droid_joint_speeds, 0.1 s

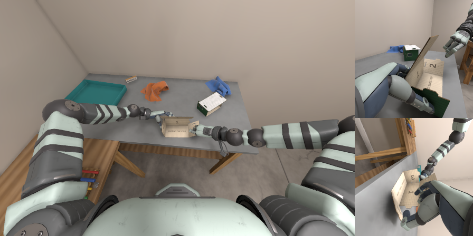R joints 112 54 28 132 -14 16 -136, 426 -107 73, 54 15 -83, 10 97 24, 29, tips 13 11 94, 13 67 93, 5 37 62, -8 34 55. L joints 96 28 29 79 -35 -34 -33, 490 54 51, -48 -60 -64, -71 69 -12, 81, tips 13 11 103, 18 -88 105, 3 -90 105, -11 -90 102. Torso joints 769. Base. Head 0 55. Camera 126 -1 632, 57 0 -82, 0 -100 0

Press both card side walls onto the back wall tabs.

[-0.12, -0.04, -0.02, -0.38, -0.02, -0.49, 0.19, 0.59, 0.000, 0.000, 0.000, 0.000, 0.000, 0.000, 0.000, 0.000, 0.000, 0.000, 0.000, 0.000, 0.01, 0.00, 0.00, 0.01, 0.00, 0.00, 0.00, 0.00, 0.000, 0.000, 0.000, 0.000, 0.000, 0.000, 0.000, 0.000, 0.000, 0.000, 0.000, 0.000, 0.000, 0.000, 0.000, 0.00, 0.00, 0.00]
